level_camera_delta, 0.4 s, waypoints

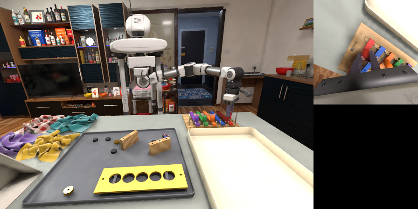R 400 328 743, 0 100 0, -71 0 -70, 23. Base. Camera 411, -1 33 95, 100 4 0

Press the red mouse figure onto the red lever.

R499506499500503500477
